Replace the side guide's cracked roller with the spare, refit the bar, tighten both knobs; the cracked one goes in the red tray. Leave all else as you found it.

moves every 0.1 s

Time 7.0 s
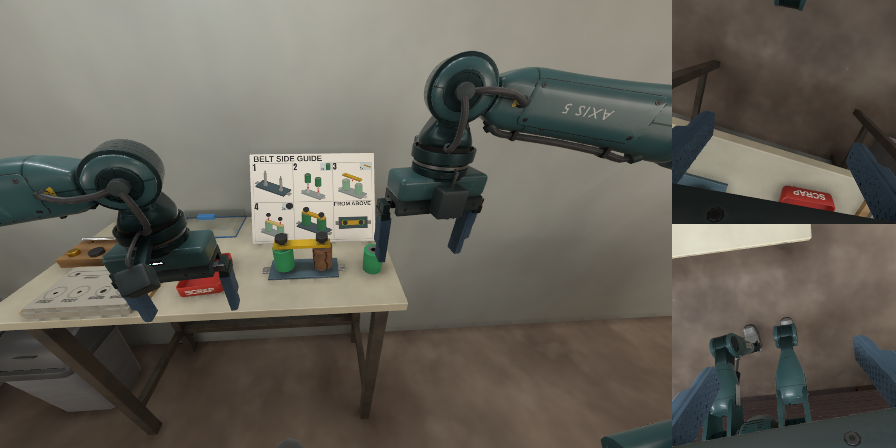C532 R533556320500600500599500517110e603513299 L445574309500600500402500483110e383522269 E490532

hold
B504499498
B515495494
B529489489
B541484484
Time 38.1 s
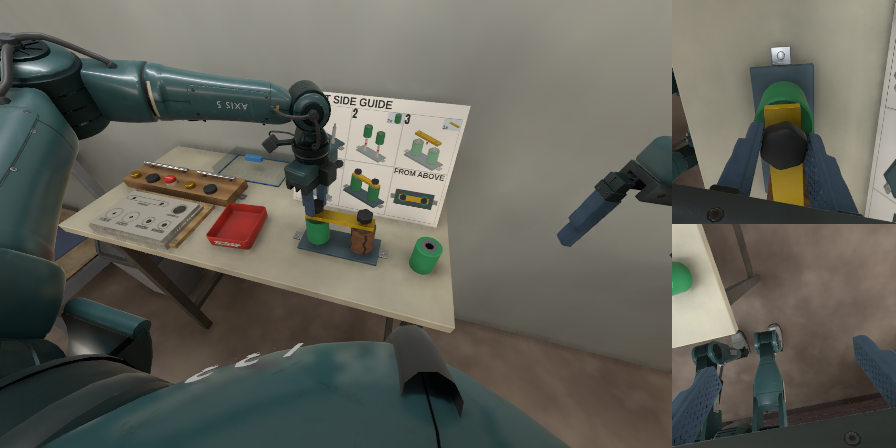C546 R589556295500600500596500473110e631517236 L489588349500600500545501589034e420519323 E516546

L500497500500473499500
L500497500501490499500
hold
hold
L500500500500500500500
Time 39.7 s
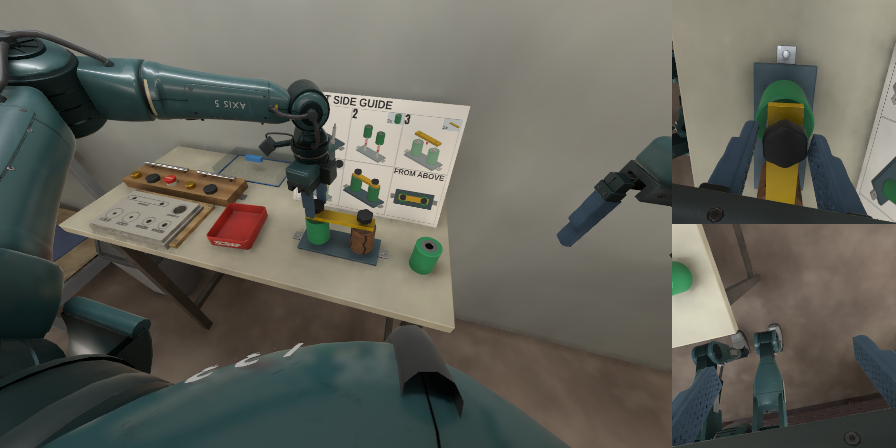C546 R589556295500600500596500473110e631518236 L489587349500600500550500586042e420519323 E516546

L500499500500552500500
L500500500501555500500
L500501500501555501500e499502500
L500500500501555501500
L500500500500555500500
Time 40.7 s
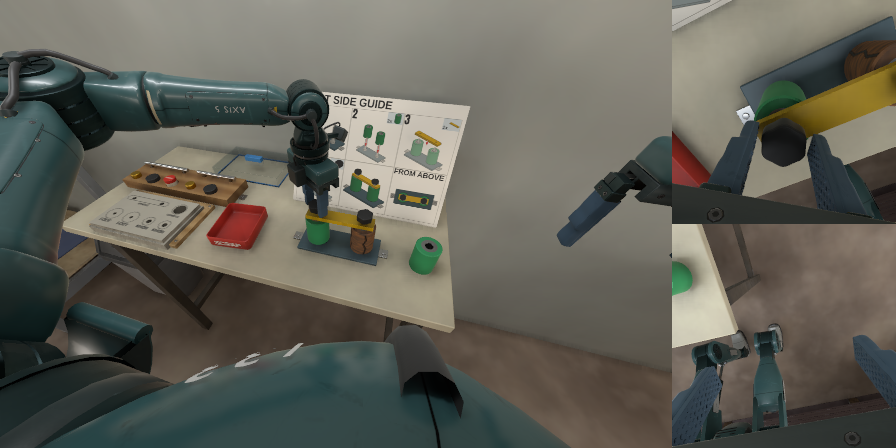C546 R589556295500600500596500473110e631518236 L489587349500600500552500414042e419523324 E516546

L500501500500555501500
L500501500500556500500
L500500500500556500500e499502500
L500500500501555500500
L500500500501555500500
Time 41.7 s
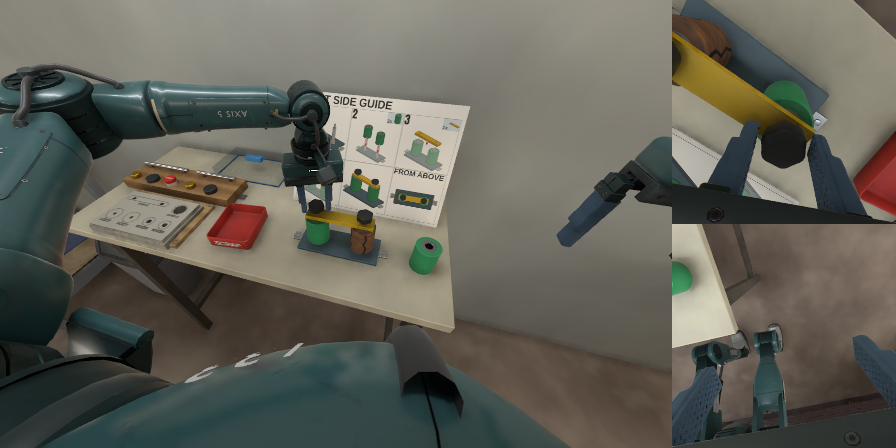C546 R589556295500600500596500473110e631518236 L489587349500600500401500486042e419527324 E516546

L500501500500555500500
L500500500500552500500e500500500
L500500500500547500500
L500500500500531500500
L500500500500513500500
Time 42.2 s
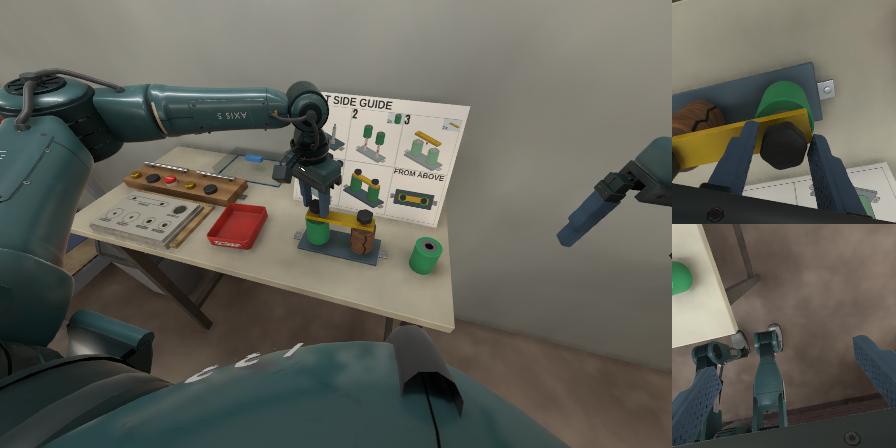C546 R589556295500600500596500473110e631518236 L489588349501600500427501568042e418528324 E516546

hold
L500500500500500500460
L500500500500499500460
L500500500500499500460
hold
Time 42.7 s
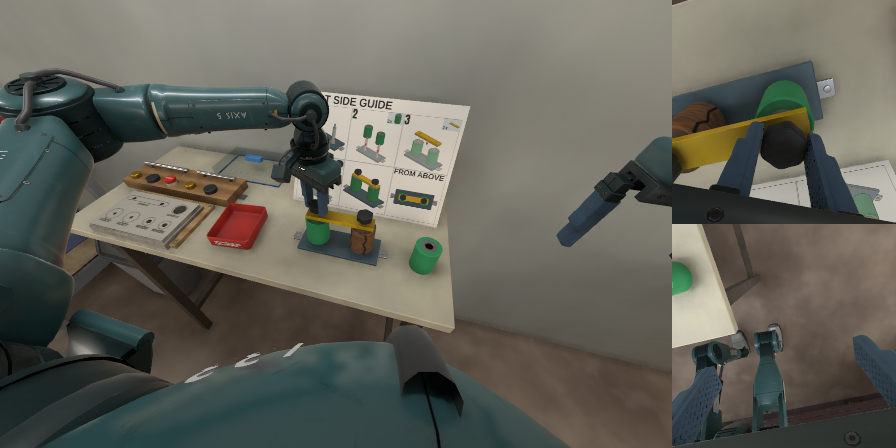C546 R589556295500600500596500473110e631518236 L489588349501600500427501568034e418528324 E516546

hold
L500500500500487500500
L500500500500469500500
L500500500500456500500
L500500500500449500500
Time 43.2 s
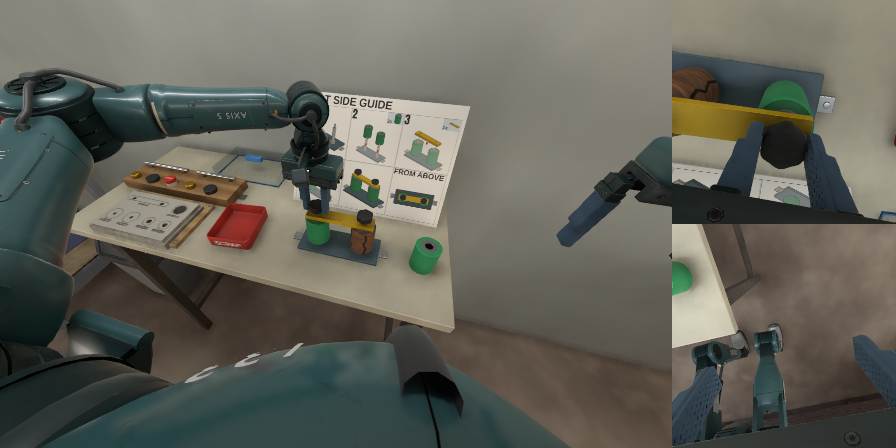C546 R589556295500600500596500473110e631518236 L489588349500600500403500525034e418528324 E516546

L500500500499446500500e502495500
L500500500499445500500
L500500500500444500500
L499500500500444500500
L499500500499444499500e499496499
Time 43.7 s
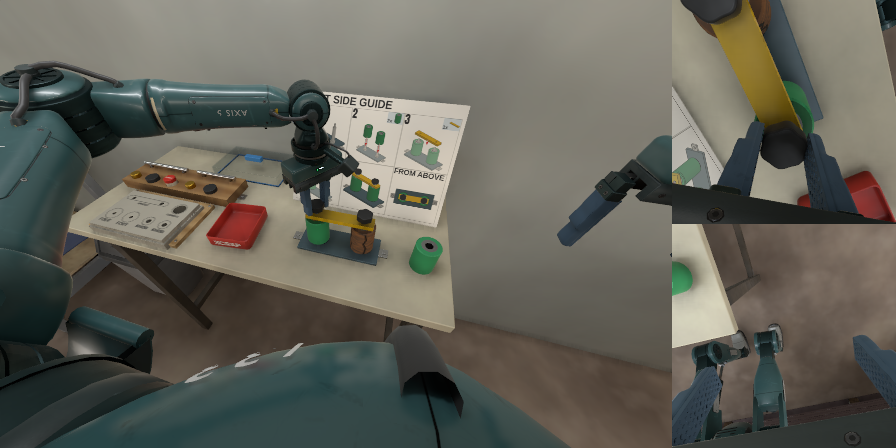C546 R589556295500600500596500473110e631517236 L489587349500600500429500429034e419526324 E516546

L499500500499444499500
L499500500500445500500
L499500500500445500500
L499500500499444500500
L499500500499444500500e500494499
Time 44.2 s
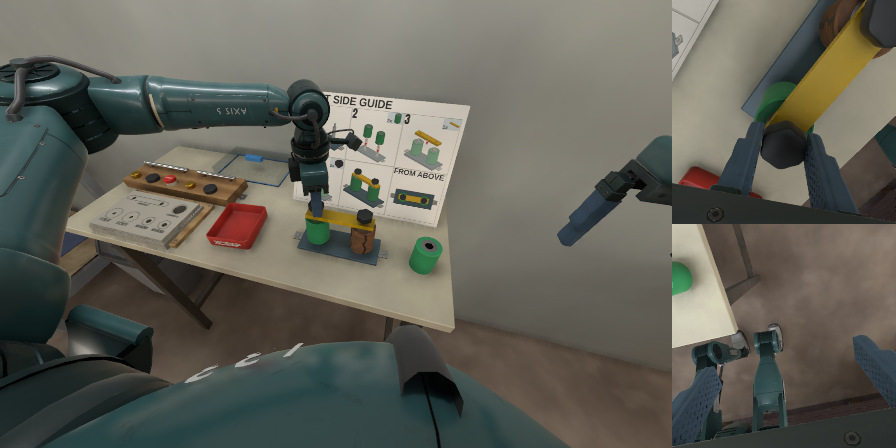C546 R589556295500600500596500473110e631517236 L489587349500600500526500403034e419525324 E516546

L499500500499445500500
L499500499499445500500
L499500499499444499500
L499500499499444499500
L499500499499445499500e500495499
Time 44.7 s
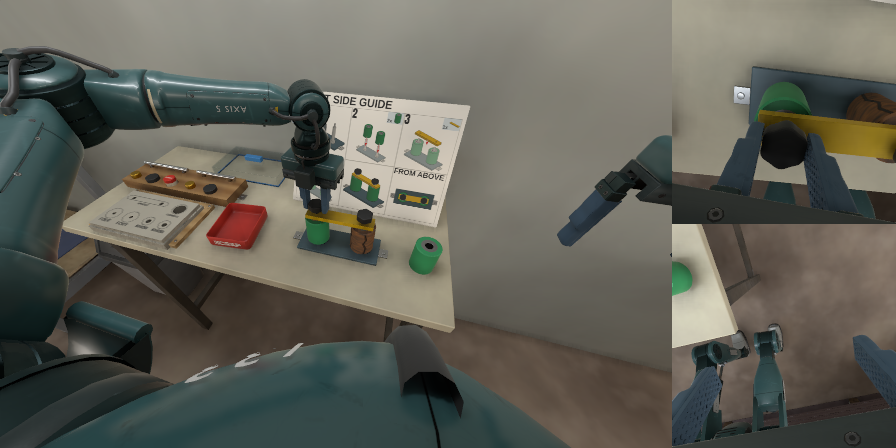C546 R589556295500600500596500473110e630517236 L489587349500600501596501473034e419523324 E516546

L499499499499445499500
L499499499499444499500
L499499499499444498500
L500498499499444498500e498494498
L500498499500445499500
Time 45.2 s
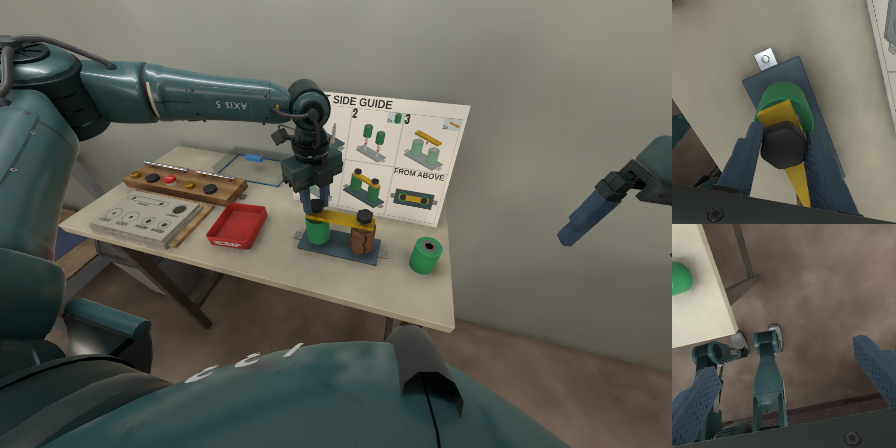C546 R589556295500600500596500473110e631517236 L489587349499600500571501570034e420520323 E516546

L500497499500449499500
L500498500500454499500
L500499500500469500500
L500500500500487500500
hold
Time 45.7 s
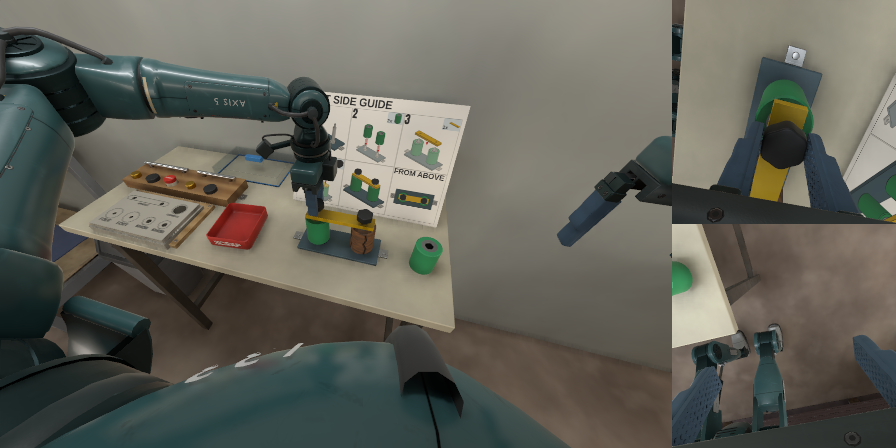C546 R589556295500600500596500473110e631518236 L489586349500600500523500597034e420518323 E516546

hold
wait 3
L500500501
hold
hold
L498492498
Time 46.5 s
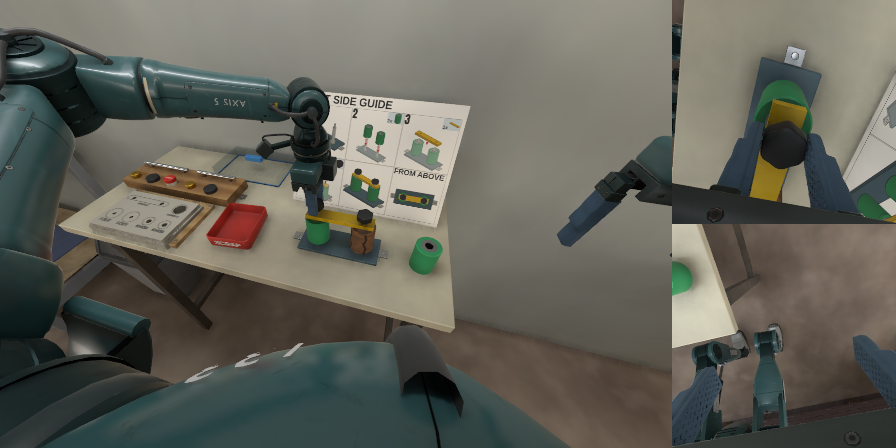C546 R589556295500600500596500473110e631517236 L489586349500600500523500597034e420518323 E516546

L493484496
L479484489500505500500
L464491481500510500500
L457501478500514500500
L458512478499517500500e462509477
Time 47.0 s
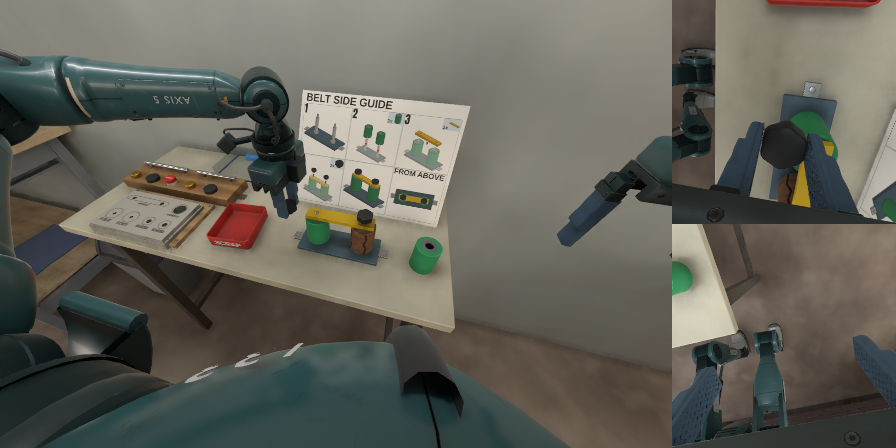C546 R589556295500600500596500473110e631518236 L473582341501600501538499592034e406518316 E516546

L467529482499519501500
L477542488500518501500
L485549493500515501500
L492549496500512500500
L497541498500507500500
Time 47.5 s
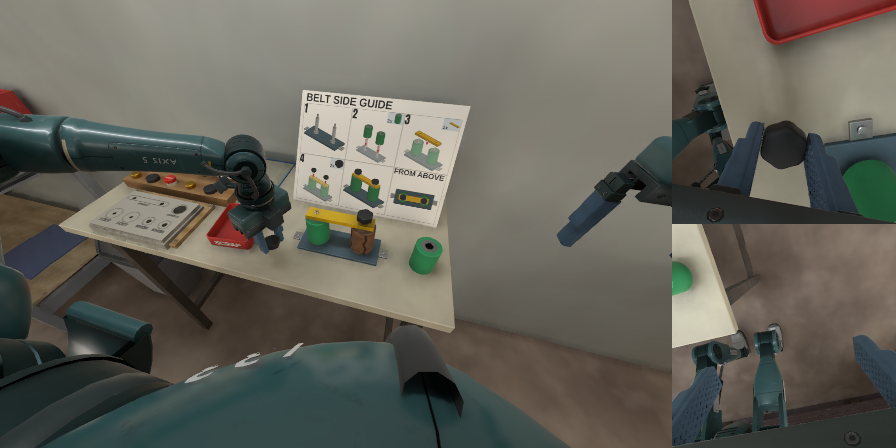C546 R589556295500600500596500473110e631518236 L463606336500600500563500578034e396528311 E516546

L499530499e503508504
L500520500e504504504
L500514500e501502502
Le501502501
L500502500
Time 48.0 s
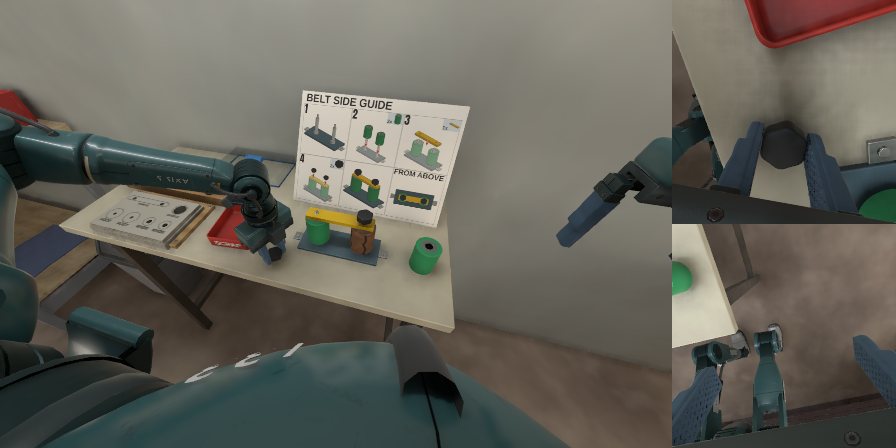C546 R589556295500600500596500473110e631518236 L463614336500600500563500578034e398531312 E516546

hold
hold
L500500500
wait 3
L500500500500500500514
hold
hold
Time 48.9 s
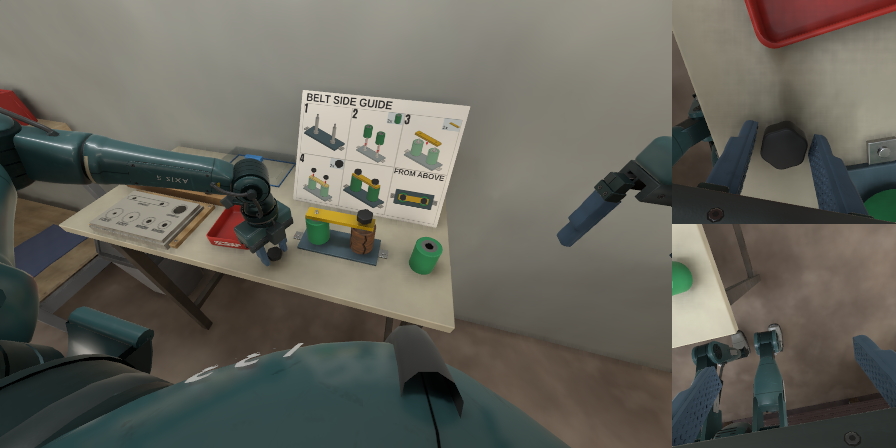C546 R589556295500600500596500473110e631518236 L463614336500600500563500578044e398531312 E516546

hold
L500497500
L500488500
L501476500500502500500
L503463500500506500500
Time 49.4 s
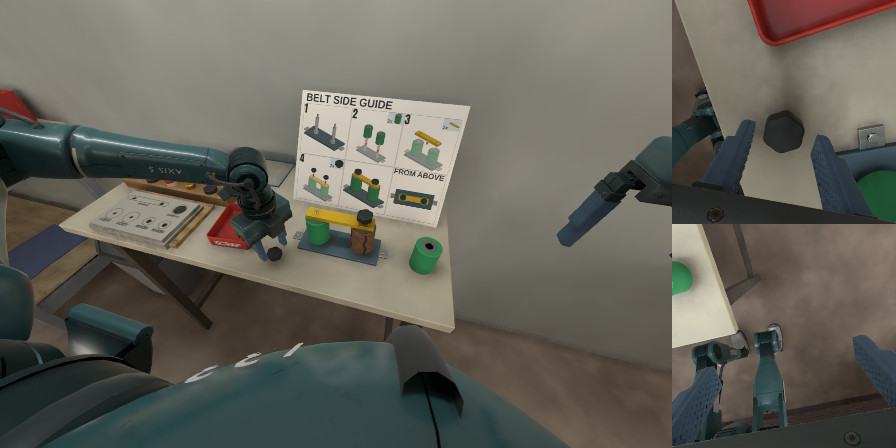C546 R589556295500600500596500473110e631518236 L463606336500600500565500576048e397529311 E516546

L507454501500511500500
L513452502500516500500
L521455502500518500503e514478507
L531461503500518500500
L540469505500519500500
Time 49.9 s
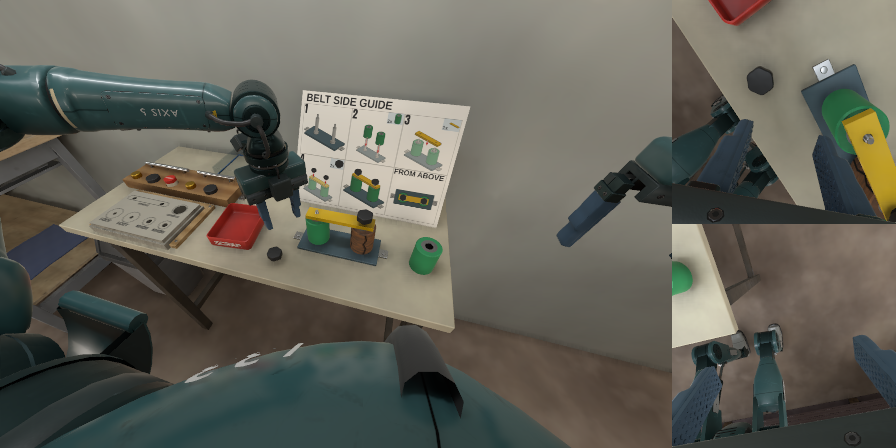C546 R589556295500600500596500473110e631518236 L475582337500600500585500553051e402519314 E516546

L546481506500519500500
L550490506500519500504
L552496506500519500500
L552499506500518500500
L550501506500518500500
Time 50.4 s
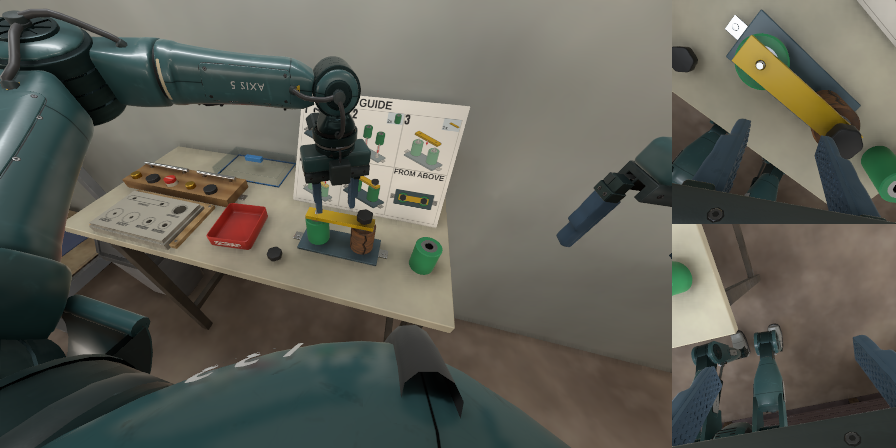C546 R589556295500600500596500473110e631518236 L502578340500600500598501520055e427516324 E516546

L545500505500519500503e543499508
L535500504501519499500
L522500503501520499500
L509500502501524499500
L502500501501531500500
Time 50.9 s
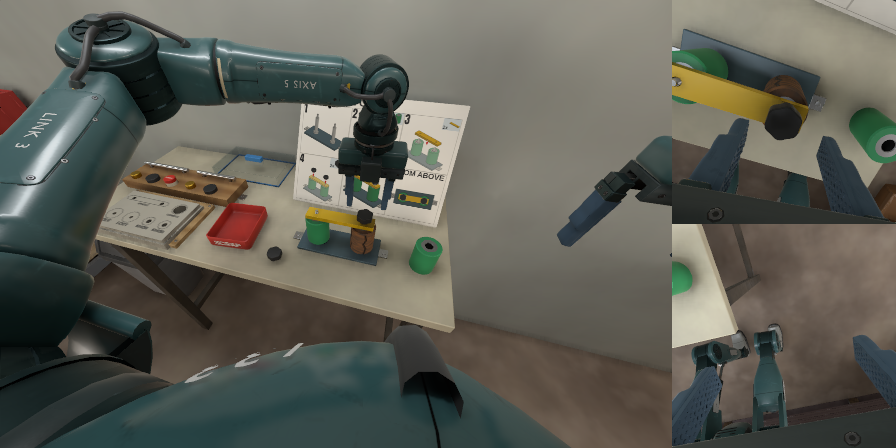C546 R589556295500600500596500473110e631517236 L515578342500600500597500478058e443516327 E516546

L500501501500542500500
L500501500500551500500
L499500500500555500500
L499500500500556500500
L500500500501555500500e500504501
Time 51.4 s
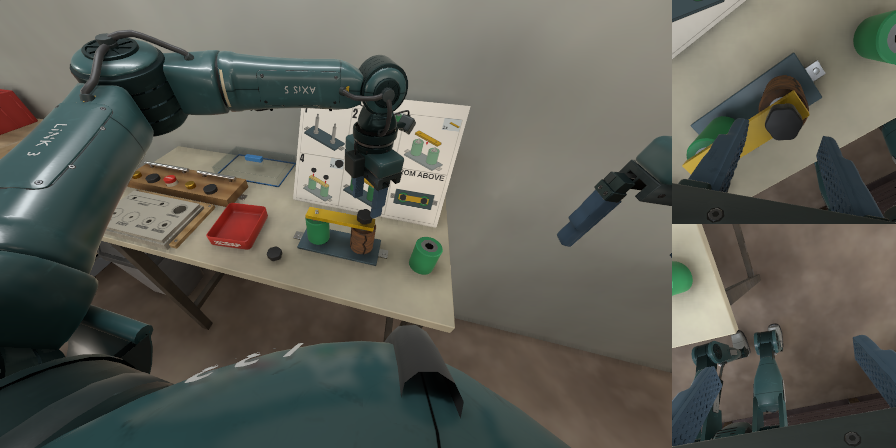C546 R589556295500600500596500473110e631518236 L515578342500600500546500411058e442520328 E516546

L500500500501555500500
L500500500500555500500
L500500500500555500500
L500500500500556500500
L500500500501556500500e499501500
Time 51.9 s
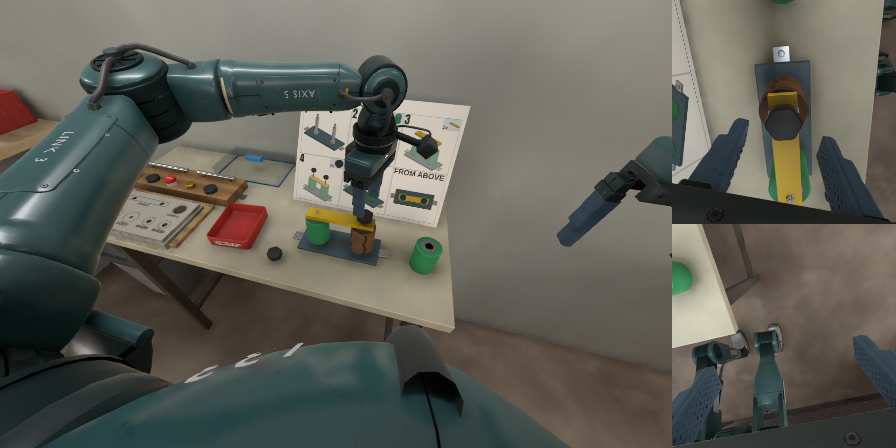C546 R589556295500600500596500473110e631518236 L515578342500600500438500422058e442523329 E516546

L500500501501555500500
L500500500500555501500
L500500500500555501500
L500500500500551500500
L500500500500541500500
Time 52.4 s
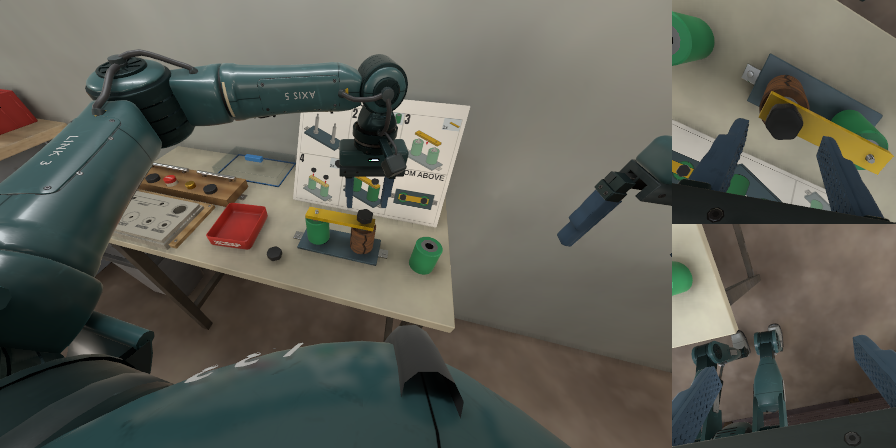C546 R589556295500600500596500473110e631517236 L515578342500600500400500508058e442525329 E516546

L500500500501528500500
L500500500501514500500
hold
hold
L500506500499499500495
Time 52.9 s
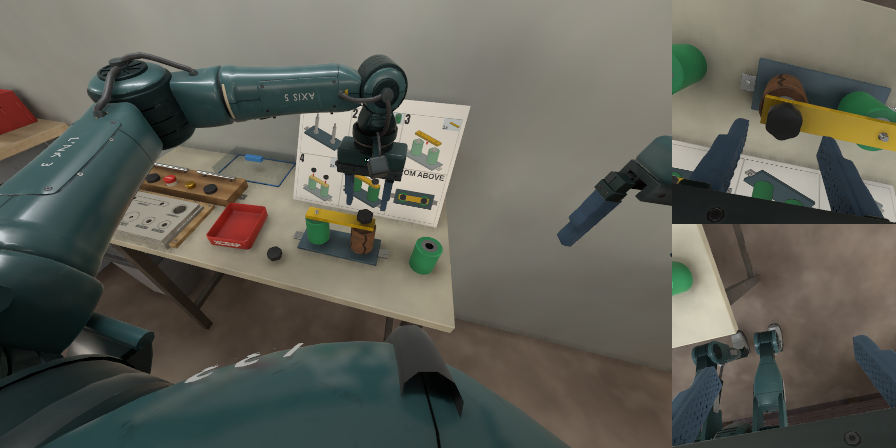C546 R589556295500600500596500473110e631517236 L515578342500600500404500527057e442526329 E516546

L500513500499499500487
L500519500
L500520500
L500517500
L500512500
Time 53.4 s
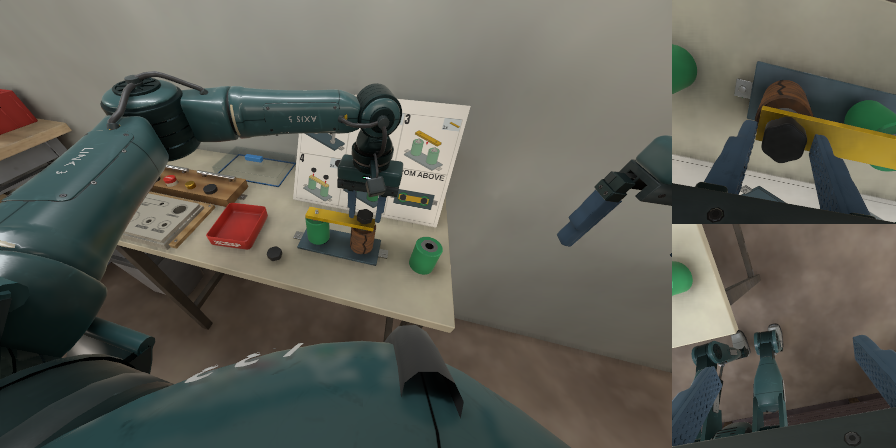C546 R589556295500600500596500473110e631517236 L515587342500600499403500526045e442530330 E516546

L500506500
hold
hold
L500500500500500500460
L500500500500500500460
L500500500500500500460
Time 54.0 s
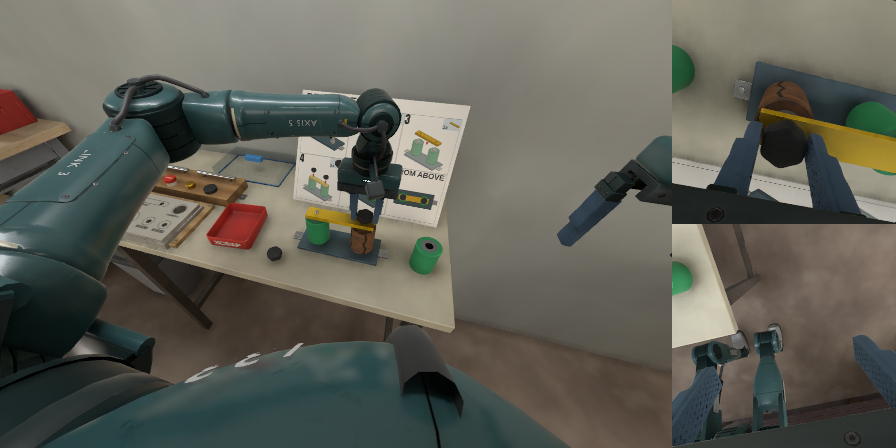C546 R589556295500600500596500473110e631517236 L515588342500600500403500526035e442531330 E516546

hold
hold
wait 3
L500500500500489500500
L500500500500476500500e501496500
L500500500500462500500
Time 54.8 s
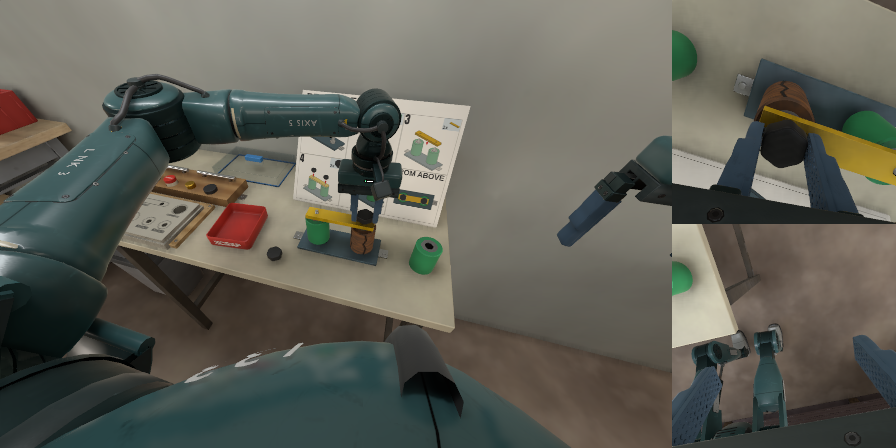C546 R589556295500600500596500473110e631518236 L515589342500600500400500509034e442530330 E516546

L500500500500451500500
L500500500500445500500
L500500500499444500500
L500500500499445500500e499494499
L500500500499445500500
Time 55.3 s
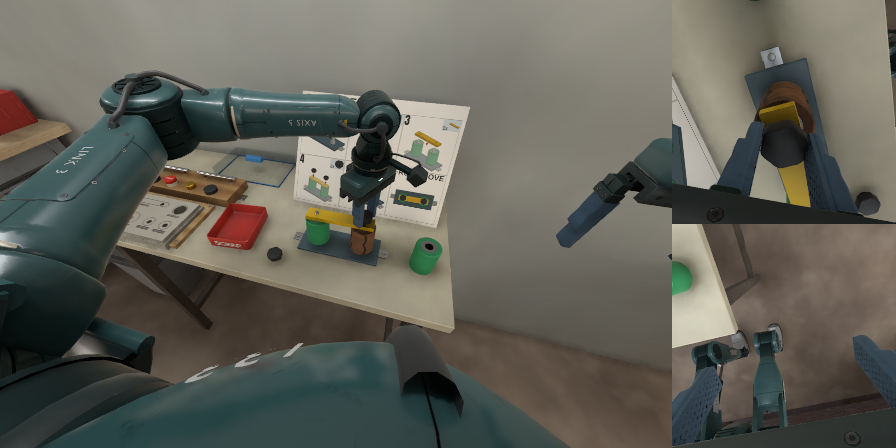C546 R589556295500600500596500473110e631518236 L515589342500600500438500422034e442529329 E516546

L500500500499444500500
L500500500499444500500
L500500500499444500500
L500500500499445500500
L500500500499445500500
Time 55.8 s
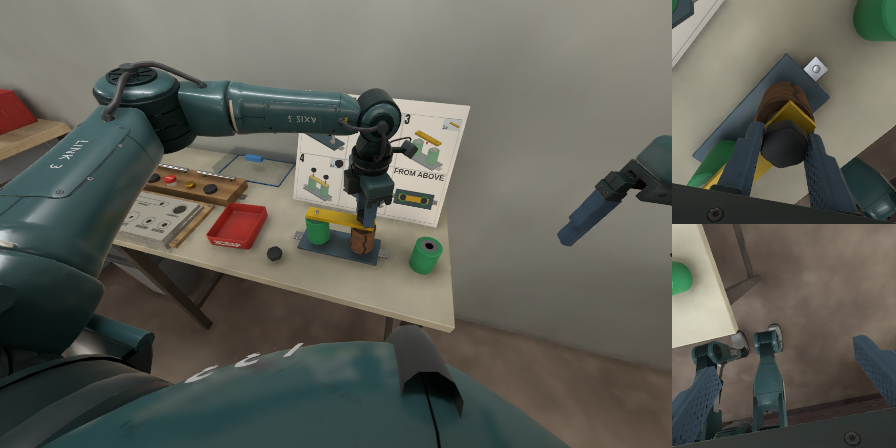C546 R589556295500600500596500473110e631517236 L515588342500600501536501407034e442527329 E516546

L500500500499444499500
L500500500499444499500
L500500500499444499500e499493499
L500499500499445499500
L500499500499445499500
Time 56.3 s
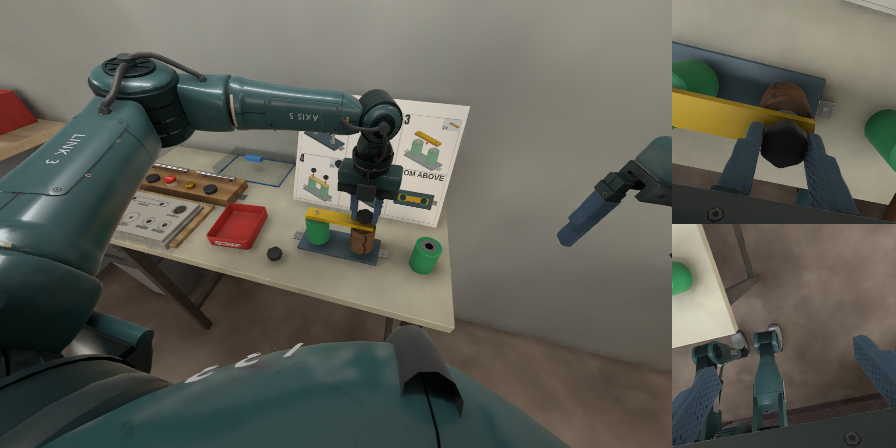C546 R589556295500600500596500473110e631518236 L515588342499600501599501484034e443524329 E516546

L500499501499444498500
L500498501499444498500
L500498501500444499500
L500498501501446499500
L500497501501457499500
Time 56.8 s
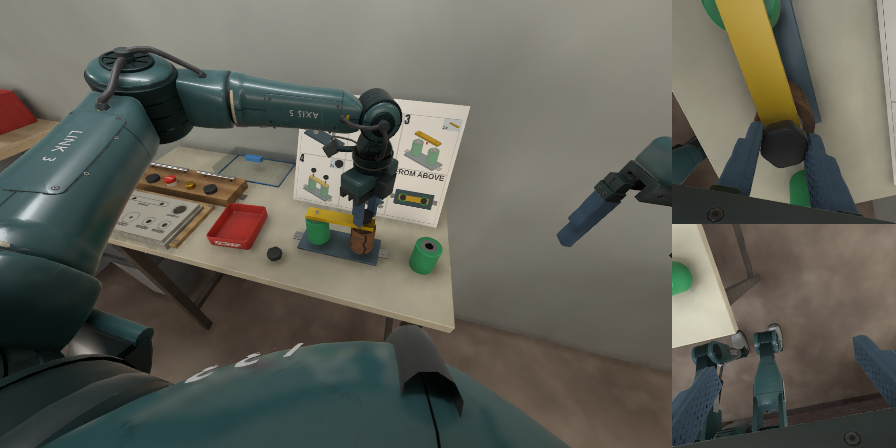C546 R589556295500600500596500473110e631518236 L515588342500600499564501577034e443523329 E516546

L500497501501469500500
L500497500501483500500
hold
hold
hold
L500500500500500500500
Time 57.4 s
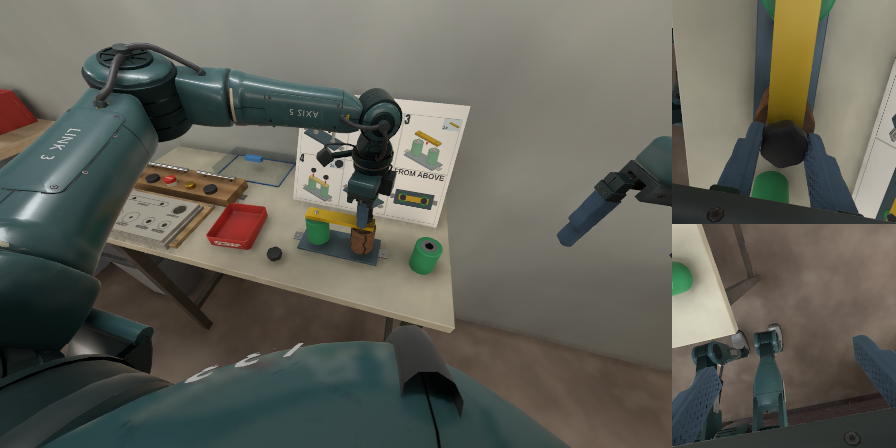C546 R589556295500600500596500473110e631518236 L515588342500600499539501592034e443522328 E516546

hold
hold
hold
L500500500500500500510
L500500500500500500508
hold
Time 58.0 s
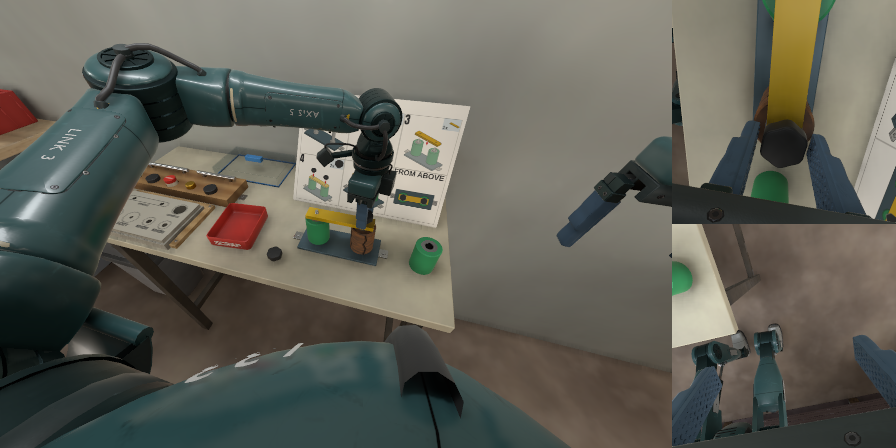C546 R589556295500600500596500473110e631518236 L515588342500600499539501592042e443522329 E516546

L500500499
L500500499500507500500
L500498500501524499500
L499498501501539499500
L499499501500549500500
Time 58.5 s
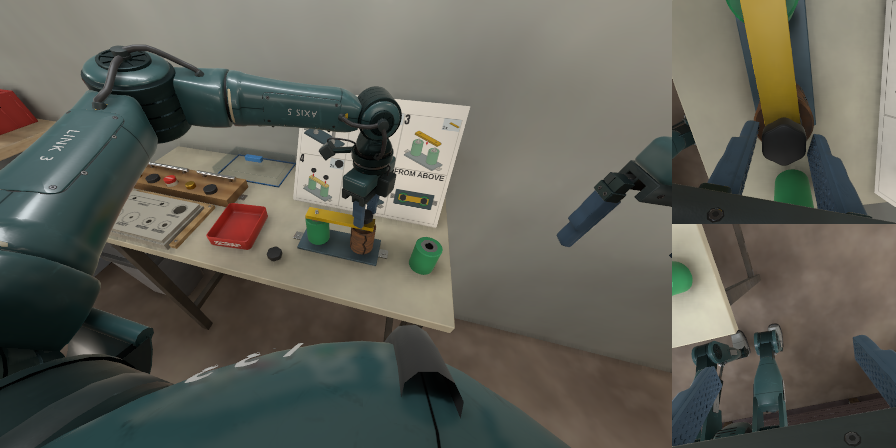C546 R589556295500600500596500473110e631518236 L515588342501600500566500575042e442523329 E516546

L500500500500554501500
L501501500501555500500
L500501500501555500500
L499500500500555500500
L500500500500556500500
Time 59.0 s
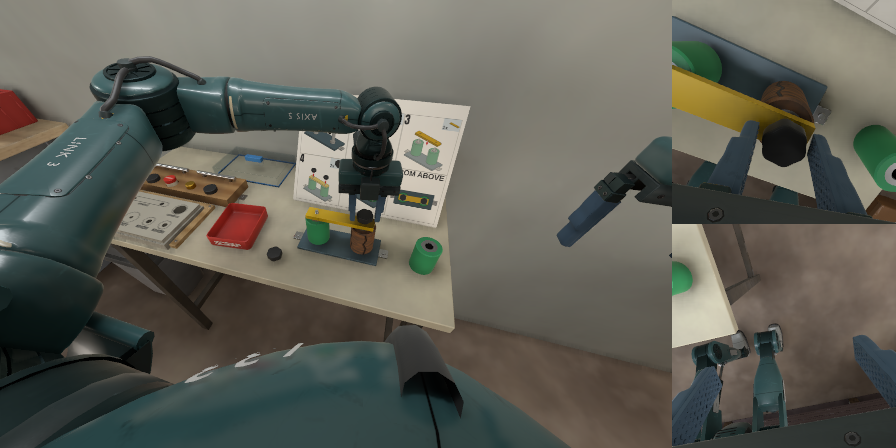C546 R589556295500600500596500473110e631518236 L515588342500600500598500482042e442526329 E516546

L500500500501556500500e500500500
L500500500501555500500
L500500500500555500500
L500501500500555500500
L500501500500555500500
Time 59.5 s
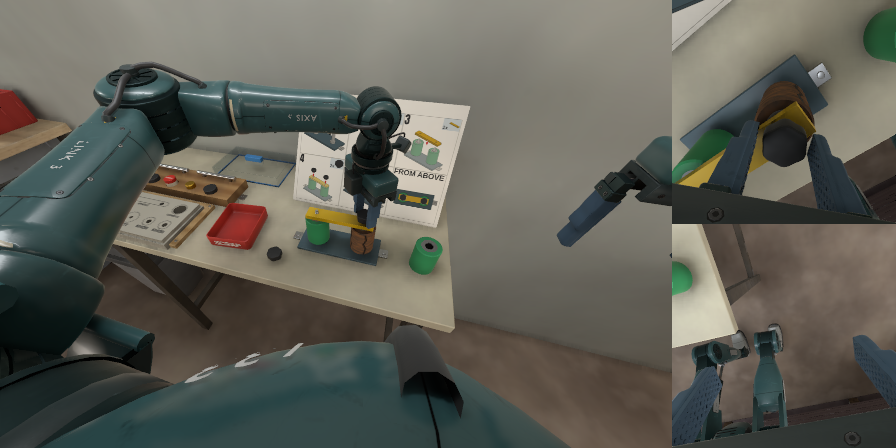C546 R589556295500600500596500473110e631518236 L515588342500600500534500406042e442528329 E516546

L500501500501556500500
L501500500501556500500
L500500500500556500500
L500500500500555500500e500500500
L500501500500555500500
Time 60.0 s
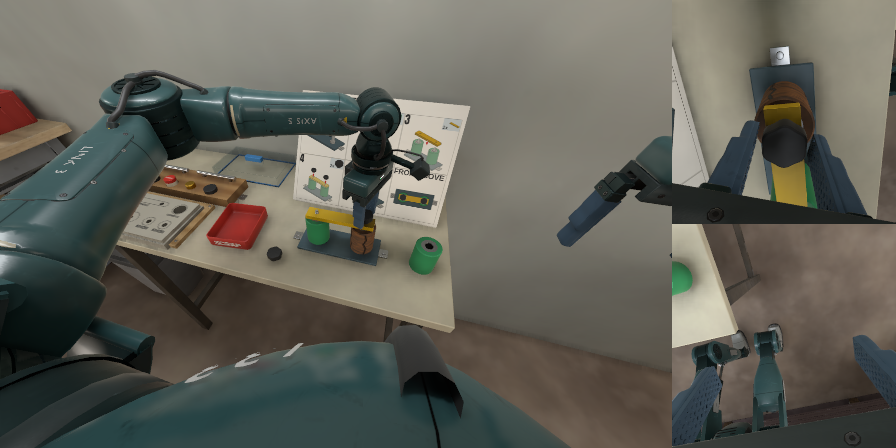C546 R589556295500600500596500473110e631518236 L515588342500600500444500417042e442529330 E516546

L500500499501556500500
L500501500501555500500
L500500500500555500500
L500500500500555500500
L500500500501555500500
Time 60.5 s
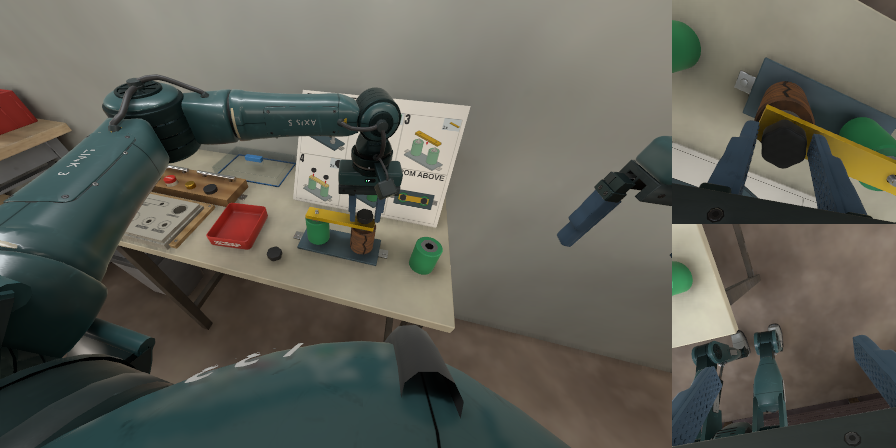C546 R589556295500600500596500473110e631518236 L515588342500600499400500506042e442531330 E516546

L500501500501554500500
L500501500500549501500e501499500
L500500500500538501500
L500499500500520500500
L500500500
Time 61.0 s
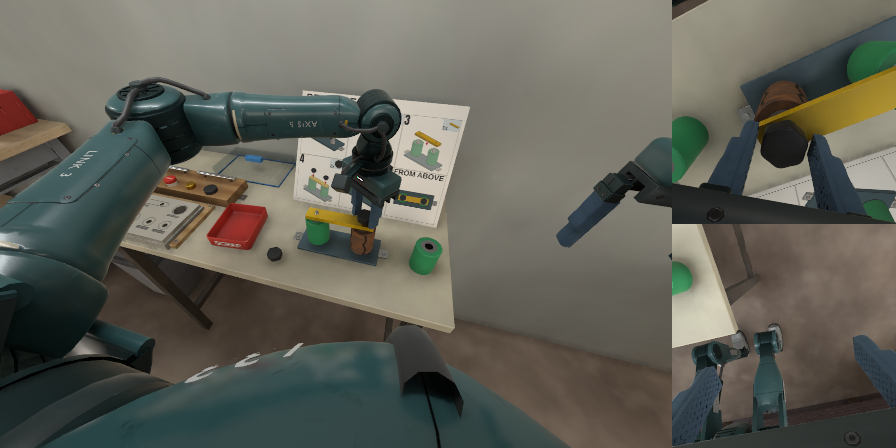C546 R589557295500600500596500473110e631518236 L515589342500600500440500580042e442532330 E516546

hold
L500500500500500500460
L500500500500500500460
L500500500500500500462
hold
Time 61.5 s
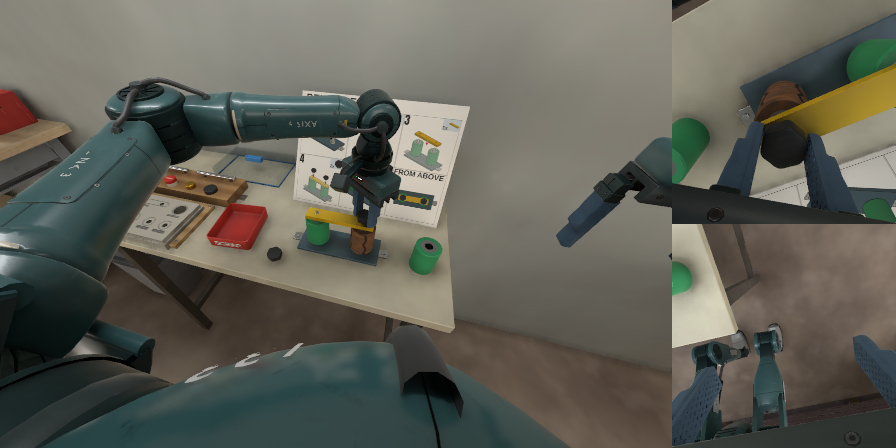C546 R589556295500600500596500473110e631518236 L515589342500600500440500580034e442532330 E516546

L500500500500493500500
L500500500500476500500
L500500500500461500500
L500500500500451500500
L500500500500446500500
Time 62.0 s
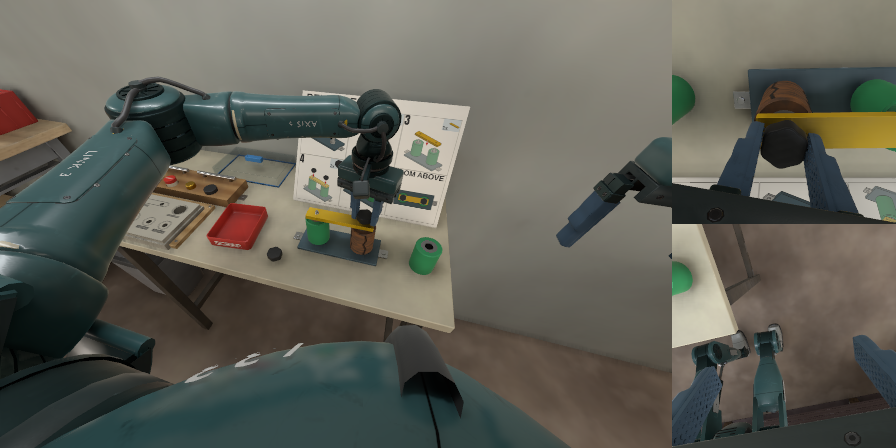C546 R589556295500600500596500473110e631518236 L515589342500600500408500540034e442531330 E516546

L500500500500445500500
L500500500499445500500e501496500
L500500500499444500500
L500500500500444500500
L500500500500445500500
